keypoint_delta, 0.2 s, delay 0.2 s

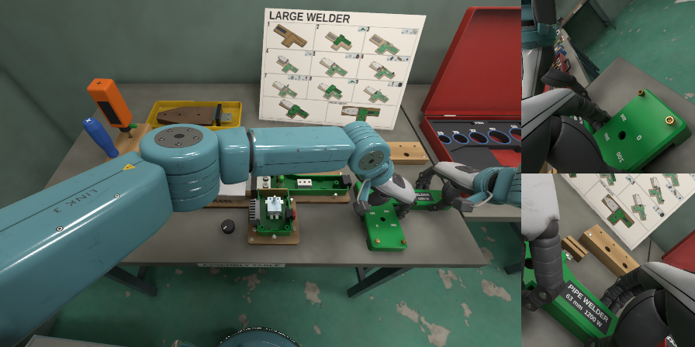R 400 479 288, 0 100 0, 2 0 100, 38, tips 15 18 124, 23 72 125, 6 72 125. L 270 478 246, 0 100 0, -100 0 2, 68, tips 15 -9 125, 23 -92 128, 6 -91 125. Base. Head 6 53. Camera 1264, 0 80 60, 100 0 0

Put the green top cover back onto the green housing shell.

R500496500500499516499499484t505544483i498477493m499477491 L500497500516499500485499501t503457489i499516501m499527495 B500500500 E501500
